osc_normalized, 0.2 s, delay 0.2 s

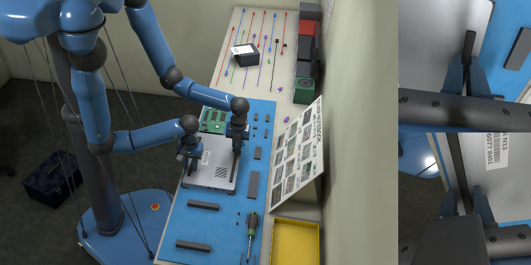R 351 -90 47, 0 0 -100, 100 -1 0, 28. L 521 49 48, 0 0 -100, 100 -1 0, 12. Base. Camera 618 -1194 1259, -15 73 -67, 98 19 -1

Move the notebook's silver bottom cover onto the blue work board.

[-0.001, 0.001, 0.005, 0.000, 0.000, 0.000, 0.87, 0.001, 0.003, 0.006, 0.000, 0.000, 0.000, 0.86, 0.000, 0.000, 0.000]
